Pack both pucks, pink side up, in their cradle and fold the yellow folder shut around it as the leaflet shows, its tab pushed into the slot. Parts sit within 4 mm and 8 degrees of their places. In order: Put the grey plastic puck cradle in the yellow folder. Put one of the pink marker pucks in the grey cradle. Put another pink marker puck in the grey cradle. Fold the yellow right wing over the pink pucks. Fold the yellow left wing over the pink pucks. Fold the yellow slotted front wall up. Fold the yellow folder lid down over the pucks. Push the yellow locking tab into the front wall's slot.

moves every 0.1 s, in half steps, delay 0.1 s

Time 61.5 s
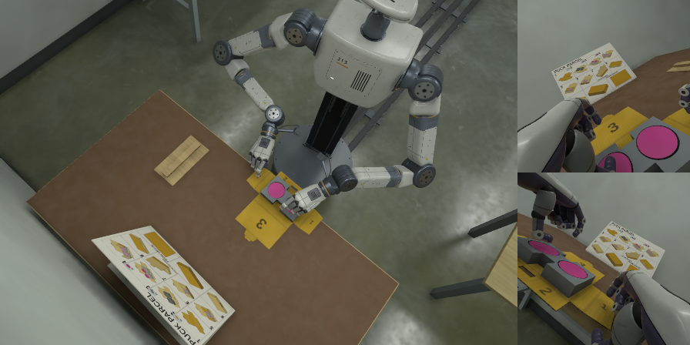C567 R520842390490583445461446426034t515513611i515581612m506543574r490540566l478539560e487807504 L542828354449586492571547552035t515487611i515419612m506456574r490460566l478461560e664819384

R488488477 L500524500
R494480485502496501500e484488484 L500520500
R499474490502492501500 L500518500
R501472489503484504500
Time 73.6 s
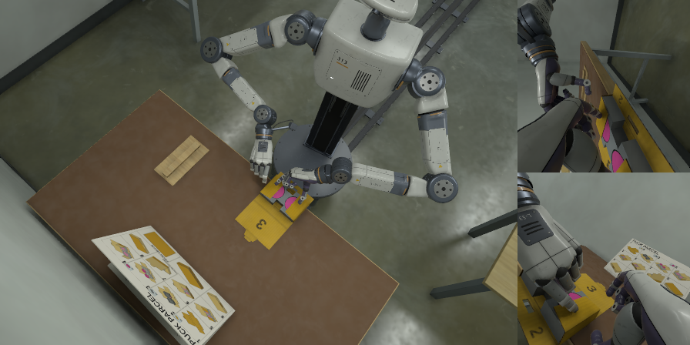C567 R524828382505585447479449416037t515511612i515582613m506543574r490540566l478539560e476795494 L544833368453571448575500433067t515510622i515400625m506456574r490460566l478461560e663789357

R522516539485538498500e556568527
R526520531484538500500i500501501e567574519
R534524526482538499500e580580512
R536526522482538499500t500500501e587578507 L503516495
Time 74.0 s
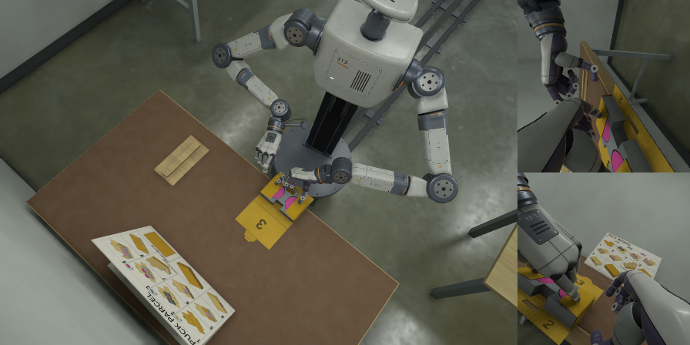C567 R527830390491579439458442431037t515511613i515583614m506543574r490540566l478539560e486808500 L544833368453571448575500433067t515510622i515400625m506456574r490460566l478461560e663789357

R537528516481538501500e591574500
R536530509483538502500
R531532494483536502500
R526534482483534502500
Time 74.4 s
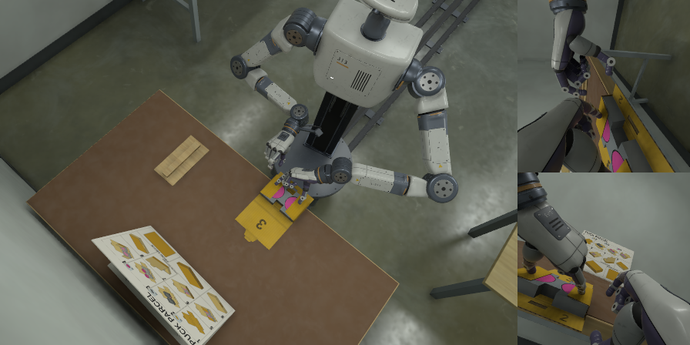C567 R534835393474570434442434452038t515511614i515583615m506543574r490540566l478539560e504822501 L544833368453571448575500433067t515510622i515400625m506456574r490460566l478461560e663789357

R516530475486528501500
R509520471490520501500
R498508467495510502500
R491496467
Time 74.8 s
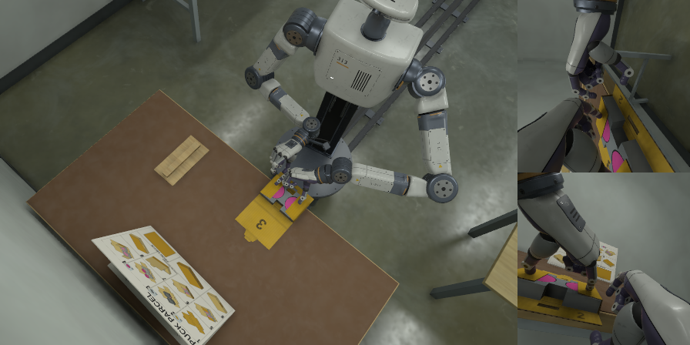C567 R536840388462564433436429469038t515511614i515583615m506543574r490540566l478539560e519830495 L544833368453571448575500433067t515510622i515400625m506456574r490460566l478461560e663789357

R490482476
R495470488
R493464492
R489462487e491498484
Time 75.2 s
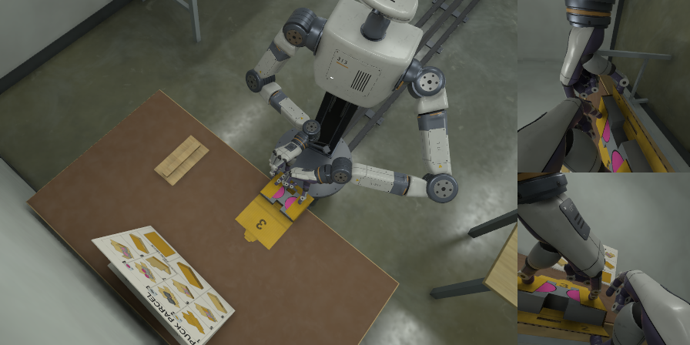C567 R535836384461564433437429469040t514508615i515583615m506543574r490540566l478539560e520831491 L544833368453571448575500433067t515510622i515400625m506456574r490460566l478461560e663789357

R483470481t502504499e488496480
R480476478t502505499e487496482
R480488478500498500500e486494488 L500516491500496496500
R480496478500496500500t502505498 L493514487500494496500i504508502
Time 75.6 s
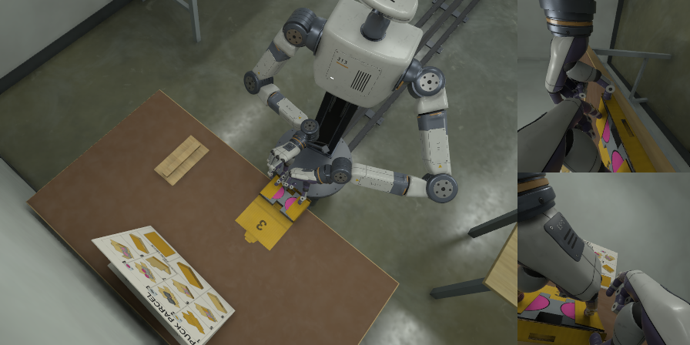C567 R533831382461564433436429469040t514508615i515583615m506543574r490540566l478539560e518831488 L544833368453571447575500434067t515510622i515401625m506456574r490460566l478461560e663789357

R475502475500492500500 L487514482500490496500
R469502469500488500500t501504498 L481516476500488496500
R462502461500486500500 L476516469500486496500
R460504457500484500500t500503500 L473516467500486496500
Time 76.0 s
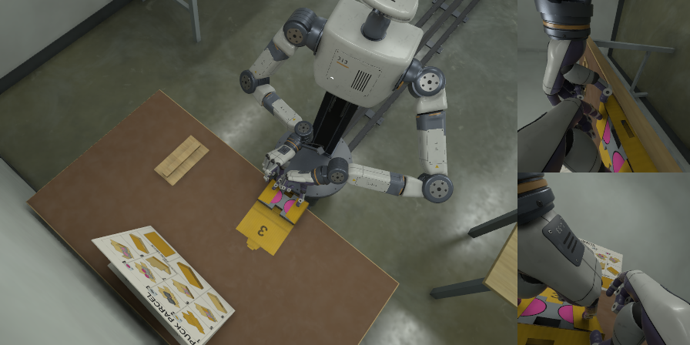C567 R528830376466564431439429465037t516511613i515583615m506543574r490540566l478539560e514829487 L541833364458571444580500440065t516510622i514403626m506456574r490460566l478461560e660791358

R459504459500486500500 L473516467500486496500i505505502
R463502464500486500500e460478489 L477516471502488497500
R471504470500490500500e466482491 L483516477502490497500
R477504480500492500500 L487516482500492496500
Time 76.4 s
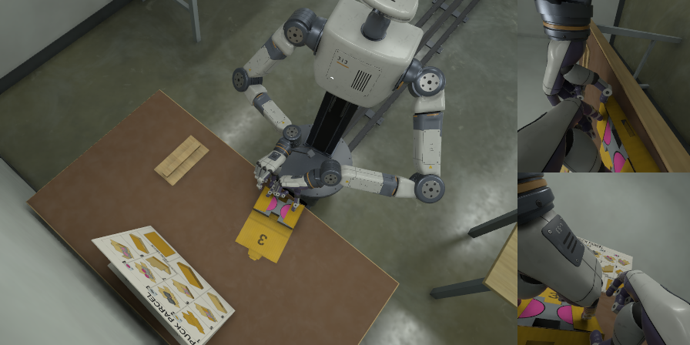C567 R522830369473564428442429459038t516510613i515583615m506543574r490540566l478539560e506825485 L536833359463571440585500447065t516510622i515405626m506456574r490460566l478461560e654794359

R486500504501496498500 Li506503501
R487492527505496496500i500499500 L499516493i506502501
R474482534511496492500t500504500i501496500r500500499l501500499 Li506501500
R454472525518494487500t500505499i501494499m500500498r500500497l501500498 Li506500500
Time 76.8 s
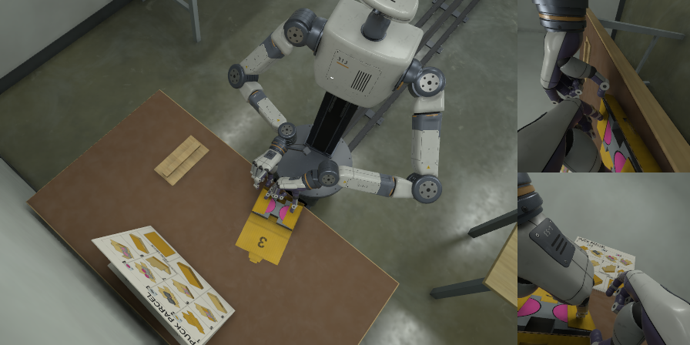C567 R520829370476565428443430457036t516512613i515583615m506543574r490540566l478539560e502822487 L535833357464571439586500450064t517510622i515405626m506456574r490460566l478461560e652795359

R435468498526490482500t500505499i501494499m500500497l500500497e428442501 Li505500500
R427472471531488481500t499499497i500499494m500500501r500500501l500500501e423434478
R428482444533486482500t500500494i500500494e434436450
R442500427534486484500t500500495i500500495e453450433
